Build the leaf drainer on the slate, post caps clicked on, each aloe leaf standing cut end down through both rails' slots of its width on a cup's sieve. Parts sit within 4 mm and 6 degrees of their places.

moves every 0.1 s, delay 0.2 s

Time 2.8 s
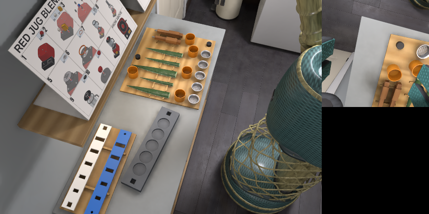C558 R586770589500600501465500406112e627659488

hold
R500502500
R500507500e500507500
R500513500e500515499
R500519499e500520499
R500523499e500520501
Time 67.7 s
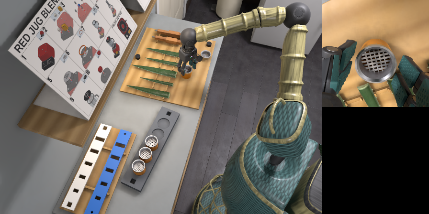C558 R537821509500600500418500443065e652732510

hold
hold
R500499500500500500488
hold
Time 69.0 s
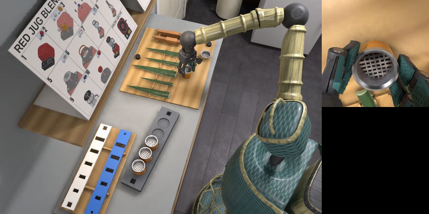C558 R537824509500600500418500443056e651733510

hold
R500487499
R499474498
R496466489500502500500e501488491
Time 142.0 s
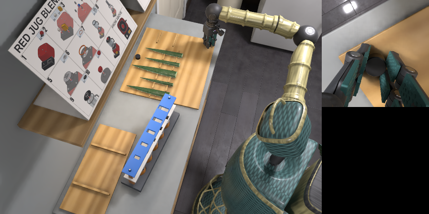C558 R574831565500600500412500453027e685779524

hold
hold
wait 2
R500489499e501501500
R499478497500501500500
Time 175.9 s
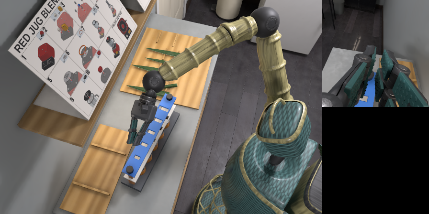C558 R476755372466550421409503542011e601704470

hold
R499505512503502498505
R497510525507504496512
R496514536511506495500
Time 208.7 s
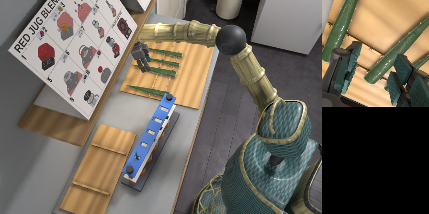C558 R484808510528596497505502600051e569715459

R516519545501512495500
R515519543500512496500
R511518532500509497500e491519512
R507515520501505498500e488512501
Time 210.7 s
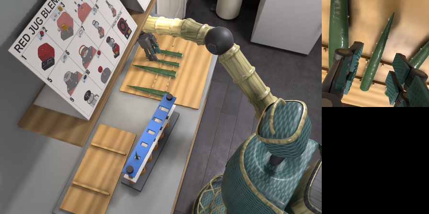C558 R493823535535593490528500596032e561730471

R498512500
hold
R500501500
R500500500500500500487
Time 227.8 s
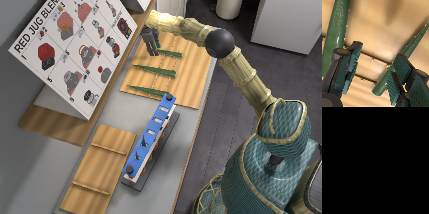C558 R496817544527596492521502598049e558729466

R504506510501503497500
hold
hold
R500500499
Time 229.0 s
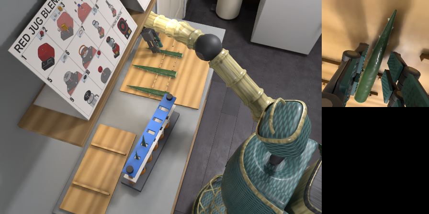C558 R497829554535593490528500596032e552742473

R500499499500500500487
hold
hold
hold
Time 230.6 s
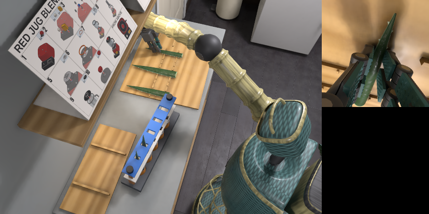C558 R496829554533594490528500596017e553740472

R507478497505500517500e538458492
R509479497505500518500e542459493
R511479497505500518500
R512478496504499518500
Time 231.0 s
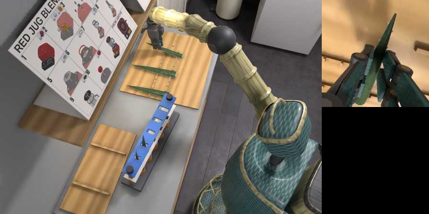C558 R499820553507600498528500596017e571719467

R513480494503497517500
R514482491503494516500
R512484488503490514500
R510485486502488513500
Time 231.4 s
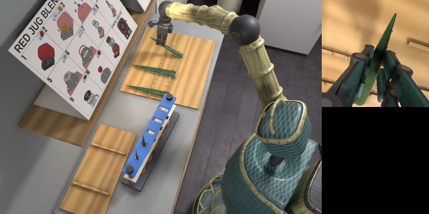C558 R504811550480598504524501597017e592705466

R511488488501487513500
R513489489500487513500e560497525
R515489490499487513500
R515489491499487513500
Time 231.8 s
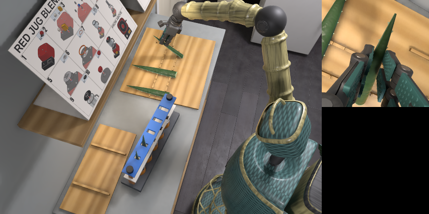C558 R509805545460592503506500600017e616700472

R516490493498487513500
R516492495497487513500
R517494497497487513500
R517493498496486513500
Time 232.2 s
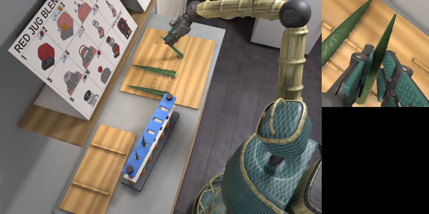C558 R516800541443582492486500599017e642706485

R518494499495486513500
R518495501495487512500
R517496503495487512500
R516497504494487512500e532547531
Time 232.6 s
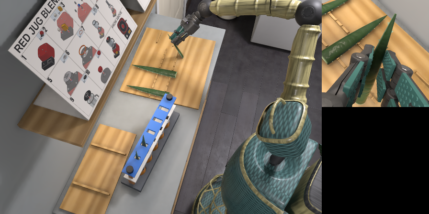C558 R524797540431568475466500594017e663721499

R516497506493487512500
R516498508492487511500
R514494509492487511500
R511491509493488510500
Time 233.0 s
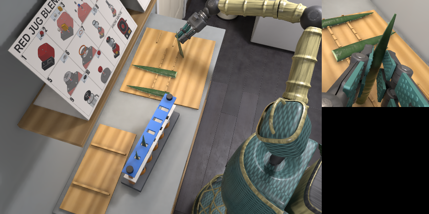C558 R531796542427552456448500586017e675741511

R509491508494490508500
R506493506495493506500
R503495503497496503500
hold
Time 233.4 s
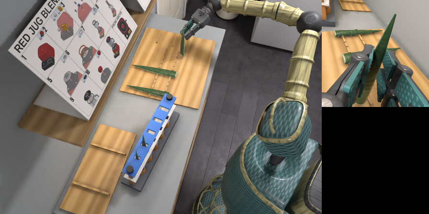C558 R536793547430538440435500576017e675751517

hold
R498500498
hold
hold
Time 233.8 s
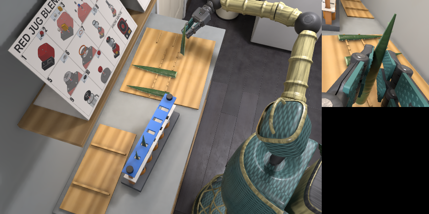C558 R537792547431535437433500574017e675752517

hold
R500491499
R500481498
R499471494500499500500
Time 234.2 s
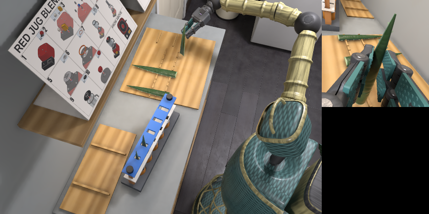C558 R537792547431535437433500574017e675752517

R497464490500498500500e499488493
R494460481501497500500e498485492
R491460470501495500500e496482490
R489464461500494500500e494481490
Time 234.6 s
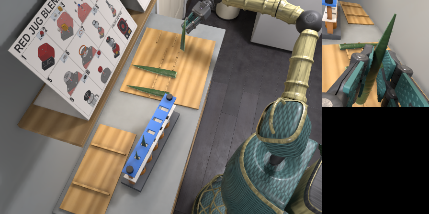C558 R536776543432536436431500573017e674746514

R487472455500493499500e493483491
R486476453500492500500
R486479452500492500500
R485480451500492500500
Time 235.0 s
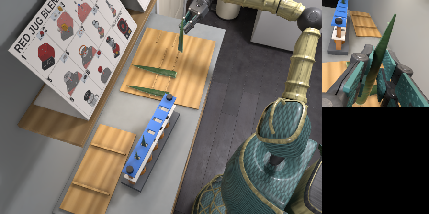C558 R530763524439537429424500565017e671738510

R485481450500492500500
R485482450500492500500
R486484451500492500500
R486486450500493500500e486487493
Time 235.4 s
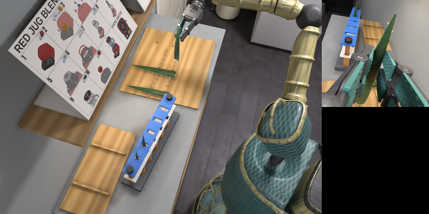C558 R523755502449537423417500555017e665730505

R485487449500494500500e486487493
R484490449500495500500e486486491
R484493449500497500500e486486490
R484496449e488487489
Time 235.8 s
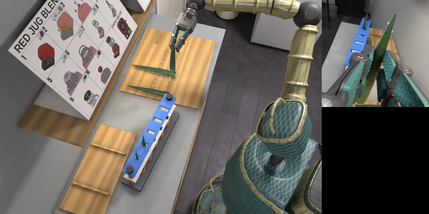C558 R517749483456538419412500548017e660725503

R485497449500499500500
R485498449
R484499448
R484499448
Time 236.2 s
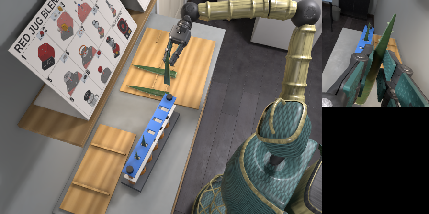C558 R510748460458538418411500545017e654718498

R484499449
R484499449
R484499448e481489488
R484499448
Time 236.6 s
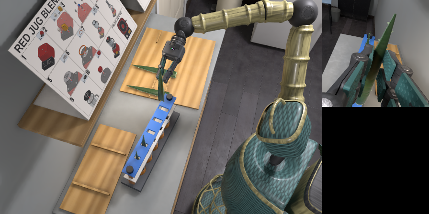C558 R502747434458538418411500545017e644710489

R484500449
R484500450
R485503454
R491512471
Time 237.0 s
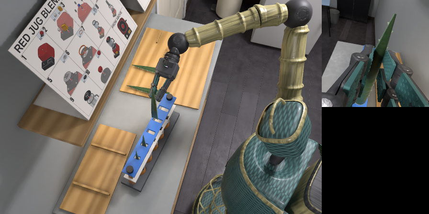C558 R495747411458538418411500545017e634705483

R496519490
R499514501
R500505501
hold
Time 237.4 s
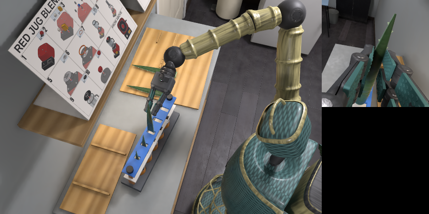C558 R492753404458538417411500545017e628705482

hold
hold
hold
R500500500
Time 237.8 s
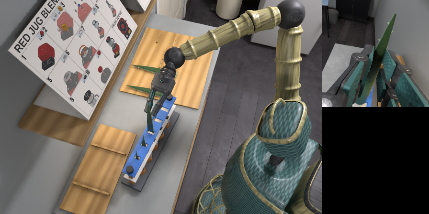C558 R492753403458538418411500545017e628705482

R499500501
hold
hold
hold
R501501500500502501500
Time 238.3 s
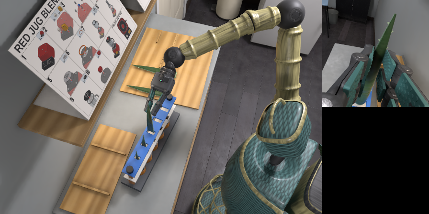C558 R492753404458538418411500545017e628705483

R501503500499503501500
R501506500
R500510500
R499514499
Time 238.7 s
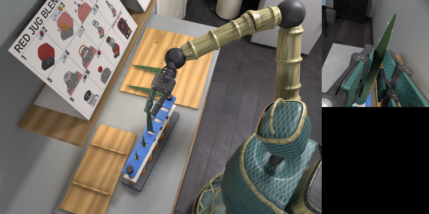C558 R492754404455537418412499548017e629706484

R500518499
R499524500
R499529500
R500528500
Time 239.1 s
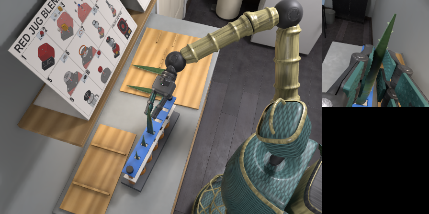C558 R492761404455537418412499548017e627709487

R500525500
R500522499
R499518500e493511510
R500519500
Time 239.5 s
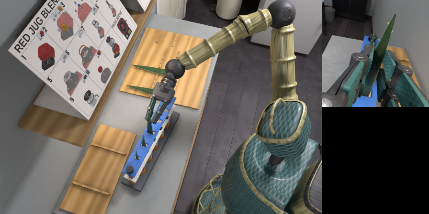C558 R492773404455537418412499548017e622714492

R500521500
R500521499
R500518500
R500511500
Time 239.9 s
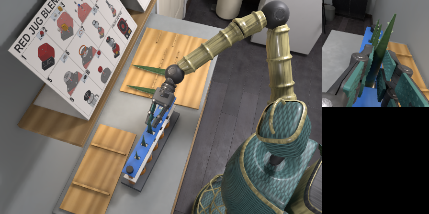C558 R492782404456537418412499548017e619719496

hold
hold
R500501499
R501501499500500500520
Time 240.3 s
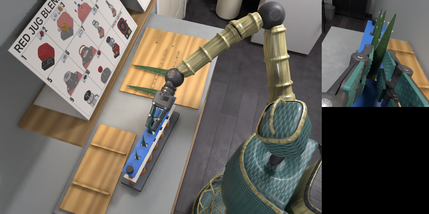C558 R492786404455537418412499548017e618720498

hold
hold
hold
hold
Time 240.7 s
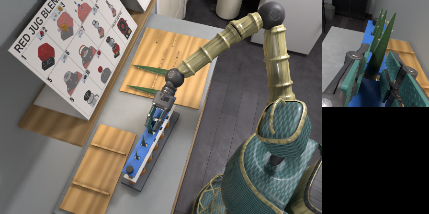C558 R492786404455536418412499548037e618721498

hold
hold
hold
hold
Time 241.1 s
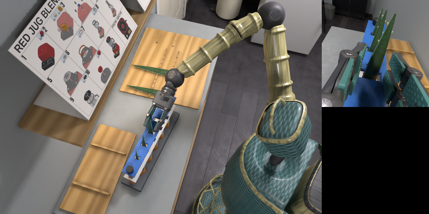C558 R492786404455537418412499548037e618721498

R504490508
R508480518500500500503
R507477530
R501482541500500500505
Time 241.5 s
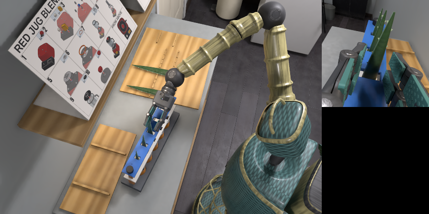C558 R493783407455537418412499548037e623719497

R491494548500500499500
R485505551501500499503
R483512550503503497500
R483513548505506494500
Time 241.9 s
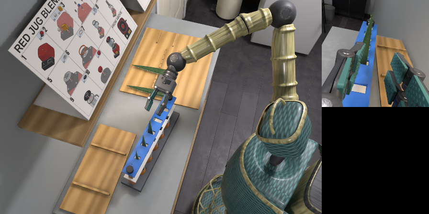C558 R493777422455537418412499548042e628718498

R488512536508509491500
R491512523510511489500
R493510516511512489500
R494509514511513489503
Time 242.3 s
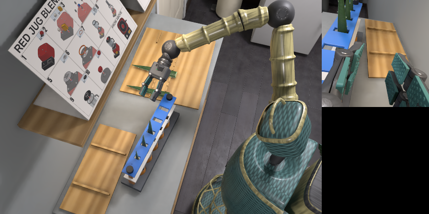C558 R487783443453546425416503555045e626716494

R495510514511513489500
R495510514512512489500
R495510514511512489500
R495510513511512488500
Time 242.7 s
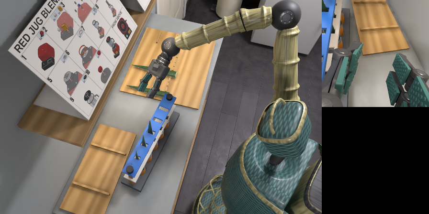C558 R484788450450566444430507571048e621699472

R495511514510512488500
R495511513510512488500
R495511514509512487500
R496511514508512486500
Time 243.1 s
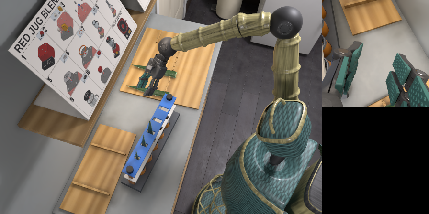C558 R483792456454580461444507582048e613692455

R495512513507512486500
R496513513507512486500
R496514513506512486500
R496514513505512486500
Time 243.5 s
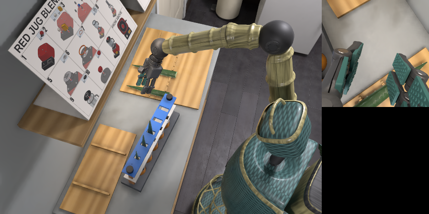C558 R481797463467592480463507593048e595690429

R495514513504511485500e461515475
R495514512504511485500e465516488
R496515513503512485500e469517499
R497515514502512485500e469519501
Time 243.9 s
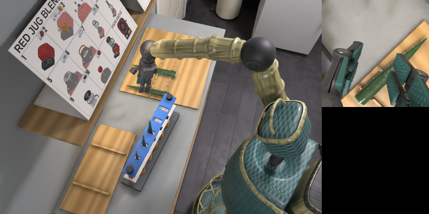C558 R479804469486599490482507598048e578696420

R497514513502511485500e471520508
R496514512502511485500e476520519
R497515513502512485500e476521522
R497515514501512486500e473524515
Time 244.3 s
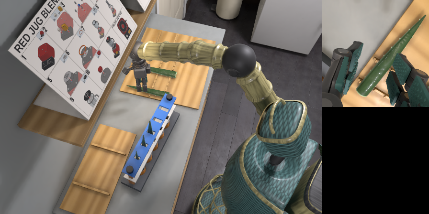C558 R477810475507600493502506600048e566705424

R496514512501511486500e472526513
R496513510502510487500e474527512
R498515509501508490500
R499516505500505494500
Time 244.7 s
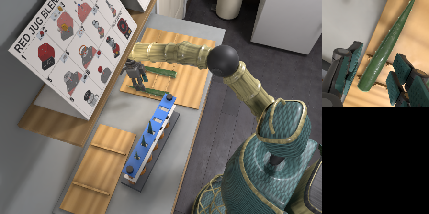C558 R476816481528596492521503598048e554716431

R500509501
R500502500501500499500
hold
hold
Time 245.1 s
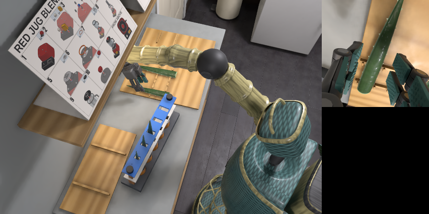C558 R476821484535593490527500596048e550720432

hold
hold
R501499499
hold
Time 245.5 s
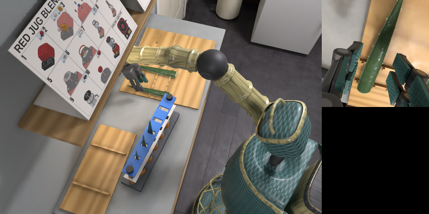C558 R476821484535593491527500596048e550720432

hold
hold
R499508502500500500494
R498516505500501500489
R497519505
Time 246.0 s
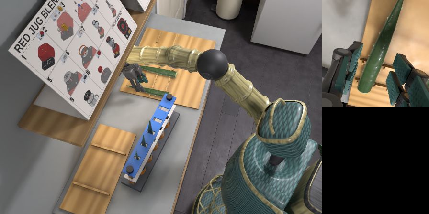C558 R476822483535593491527500596048e549721432

R496516502
R498508500
hold
hold
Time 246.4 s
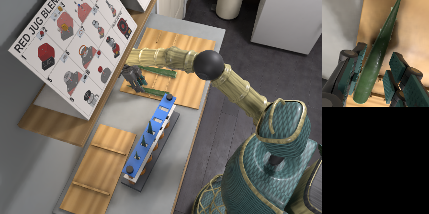C558 R474829485535593490528500596037e547724434

R500499500500500501486
R500500499
hold
hold
